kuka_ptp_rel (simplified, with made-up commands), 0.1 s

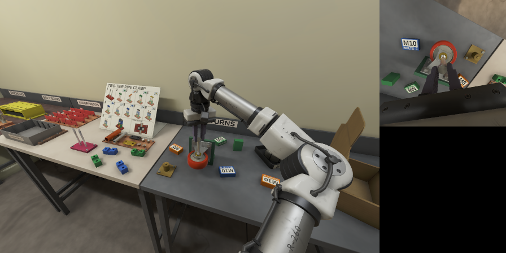R joints 52 107 -70 93 -71 109 -154, 730 -29 198, 0 0 -100, -34 94 0, 20. Torso joints 627. Base. Camera 261 1 515, 87 1 -49, 1 -100 0

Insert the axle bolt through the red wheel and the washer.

PTP_REL {A1 0.13, A2 -0.36, A3 -0.24, A4 0.44, A5 -0.26, A6 -0.31, A7 0.12}
GRIP(0.4)
